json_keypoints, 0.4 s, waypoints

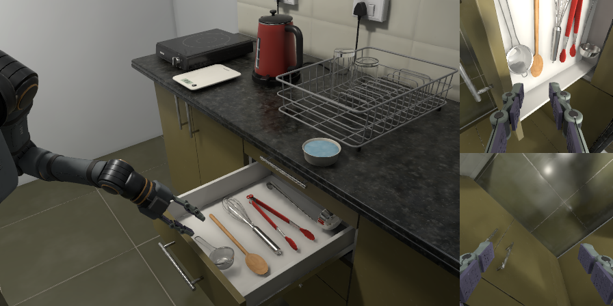R 640 -216 252, 0 0 -100, 0 100 0, 106. L 386 300 167, 63 23 -74, 55 55 63, 35. Camera 666 -417 837, -19 83 -53, 98 19 -7
{"right": {"points": [640.6, -216.5, 372.1, 640.2, -279.4, 252.1, 640.2, -153.4, 252.2]}, "left": {"points": [310.1, 272.7, 255.8, 400.7, 314.9, 184.0, 370.5, 284.9, 149.2]}}

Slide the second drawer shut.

{"right": {"points": [640.5, -216.2, 372.1, 640.2, -279.4, 252.2, 640.2, -153.4, 252.0]}, "left": {"points": [193.6, 250.0, 158.1, 290.3, 302.0, 102.5, 264.8, 276.1, 61.1]}}
